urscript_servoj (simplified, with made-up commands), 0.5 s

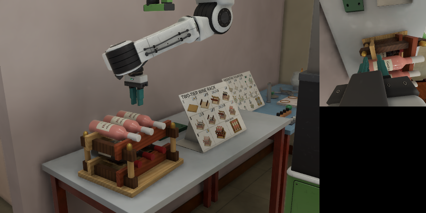R joints -77 73 100 120 -71 -89 40, 662 82 248, 1 -2 -100, -100 -10 0, 27. Torso joints 599. Base. Camera -347 1034 619, 65 -71 -27, -74 -67 -3
servoj([-1.3444, 1.2746, 1.7503, 2.0884, -1.2331, -1.5510, 0.7024])
rq_move(183)
set_torso([0.599])
set_base([0.000, 0.000, 0.0000])

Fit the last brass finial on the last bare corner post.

servoj([-1.4367, 1.3023, 1.7397, 2.3517, -1.2702, -1.6270, 0.5469])
